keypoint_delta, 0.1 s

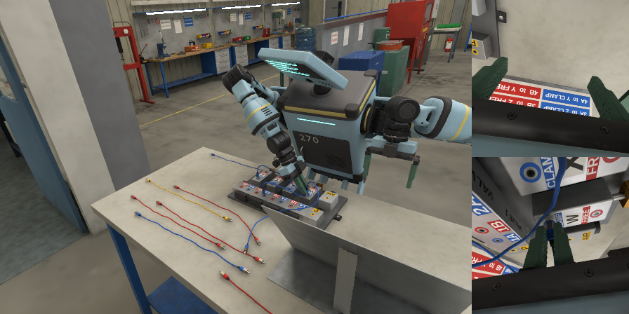R 207 611 880, 41 84 -35, 65 0 76, 11. L 415 478 717, -12 98 -15, 76 0 -64, 110. Base. Camera 686, -4 45 89, 100 10 0

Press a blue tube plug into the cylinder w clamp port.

R500499500507499508493499492 L500500500
